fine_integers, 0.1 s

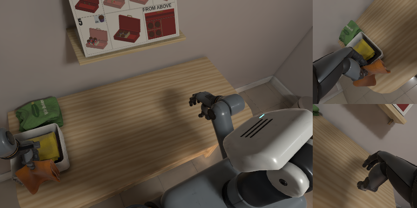R 424 -260 976, 9 2 -100, 100 -2 9, 49, tips 17 14 123, 27 80 124, 6 80 124, -16 80 121. L 470 437 967, -42 6 -90, -89 14 43, 2, tips 12 -41 122, 24 -57 124, 6 -62 125, -13 -54 121. Base. Camera 66 227 1757, 48 -34 -81, -46 -88 10
42404,-26046,97602,22018,21657,1225,4940,1667,1399,12321,2654,7961,12437,560,8015,12434,-1556,8007,12075,47001,43658,96669,18310,-21349,-4777,238,1223,-4087,12218,2443,-5727,12414,560,-6223,12501,-1323,-5447,12117,0,0,0

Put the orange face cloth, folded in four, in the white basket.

42402,-26050,97606,22019,21661,1224,4963,1673,1376,12320,2637,7981,12438,560,8026,12433,-1539,8027,12077,48775,43687,96544,18540,-21244,-4606,0,2091,-7305,10572,2263,-3857,11561,560,-4845,11908,-1336,-5388,12116,0,0,-1
